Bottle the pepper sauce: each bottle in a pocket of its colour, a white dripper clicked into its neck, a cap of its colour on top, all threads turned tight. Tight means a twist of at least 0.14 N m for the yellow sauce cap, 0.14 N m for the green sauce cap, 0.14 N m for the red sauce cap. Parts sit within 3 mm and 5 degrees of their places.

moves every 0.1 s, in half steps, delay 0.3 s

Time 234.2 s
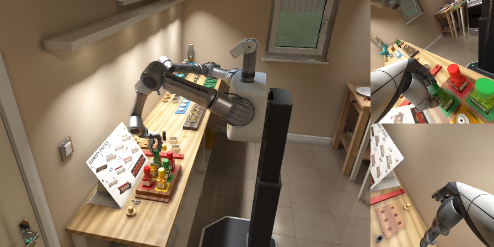C528 R446686699500600500404500472104t509490633i525612635m506613635r489613631e553656732 L464729594510599495454500411036t514476634i525425636m507424635r489454561e473602552

L506500494499416506500e482620330
L502498492496410505500r500500501e490636370
L497494495497398507500r500500501e491620447
L500494500499392506500
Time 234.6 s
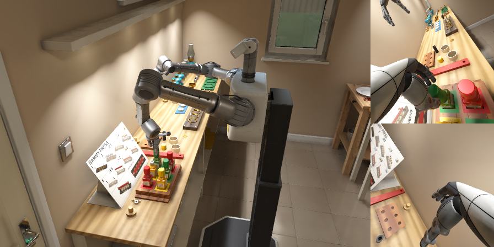C528 R447686699500600500404500472104t509490633i525612635m506613635r489613631e553656732 L464729595504600501525500403041t514478634i526421635m507421635r489457570e469607523

L500496504500390504500e482562563
L502500503500390504500
L501498502499390503500
L502498499498392501500
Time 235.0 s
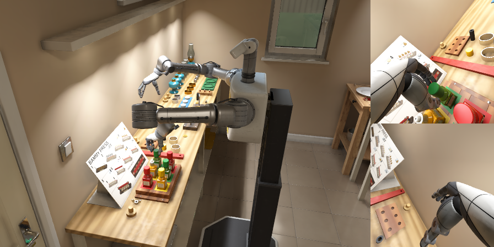C528 R447686699500600500404500472104t509490633i525612635m506613635r489613631e553655732 L464728593502600499583498444040t514478634i525422635m507421635r489457571e466630508

L501500497498390501500e498550584
L503500498498390501500e501520589
L504500500498392501500e502478591
L503498501498390501500e505464584
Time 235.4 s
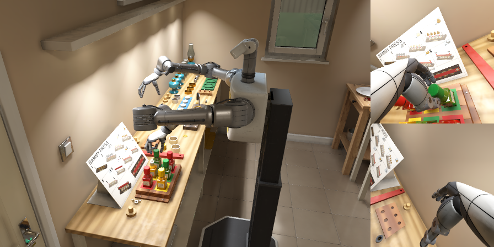C528 R447686699500600500404500472104t509490633i525612635m506613635r489613631e553656732 L463728594501600501598499520040t514478634i525422635m507421635r489457571e464641524

L503498501498390501500e507478564
L502498499500390500500e505496539
L501498497500390500500e503512517
L499498498500390500500
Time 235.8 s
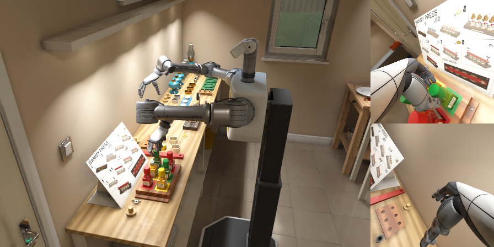C528 R447686699500600500404500472104t509490633i525612635m506613635r489613631e553655732 L464729593500600500554499584040t514478634i525422635m507421635r489457571e465640541

L500498500502392499500
L502500499502426499500
L502500499500468500500
hold
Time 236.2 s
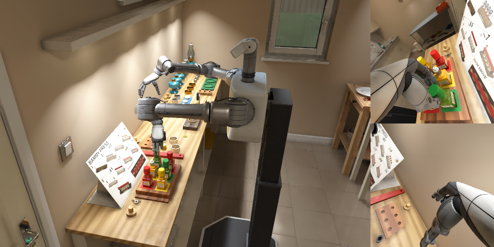C528 R446686699500600500404500472104t509490633i525612635m506613635r489613631e553655732 L464728593500600500468500595040t514478634i525422635m507421635r489457571e465644543

hold
Lm500501500
Lt501496500i500504500m500504500
Lm500505500
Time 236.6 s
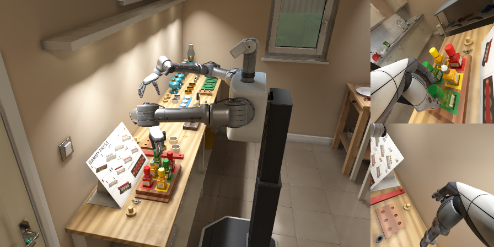C528 R447686699500600500404500472104t509490633i525612635m506613635r489613631e553655732 L464728594500600500446500584040t514478634i525422635m507421635r489457571e465646542

Lt501496500i500504500m500505500
Lt501496500i500504500m500505500
Lt500499500i500504500m500505500
Lt500501500i500504500m500505500
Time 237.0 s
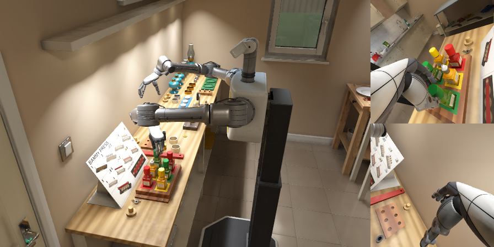C528 R446686699500600500404500472104t509490633i525612635m506613635r489613631e553655732 L464728594500600500447500584033t514475634i525425635m507425635r489457571e465646542

Li500504500m499500500
Lt500501500i500504500m500499500
Li500504500
Lt501490498i500504499m500506498r500500499
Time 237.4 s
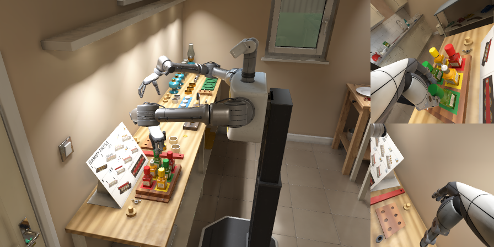C528 R447686699500600500404500472104t509490633i525612635m506613635r489613631e553655732 L464728594500600500447500585029t514474634i525429635m507429636r489457571e465646542

Lt502479495i499508497m499511496r500500497
L502498496500502500500t501482496i499507498m499509497
L502498496502522499500t501481495i498509497m500509497r500500497
L501498497502550499500t502477494i498511497m500511496r500500497
L502498499501578502500t502476493i498512496r500500497
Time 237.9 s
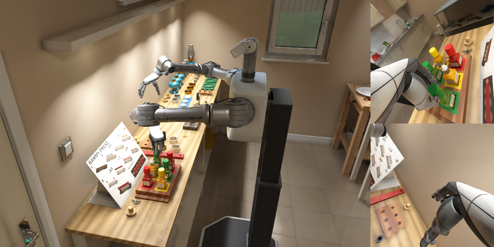C528 R447686699500600500404500472104t509490633i525612635m506613635r489613631e553655732 L464728594500600500447500585025t515473634i526432635m506431635r489457569e465646542

L502498499501596502500t502472491i498514495m499513494r500500497e502454527
L502500499500606500500t503469489i498516494m499515493r500499497
L502498499498608501500t503466487i498517494m499517493r500499497
L502498499501608502500t503466487m500516493r500499497
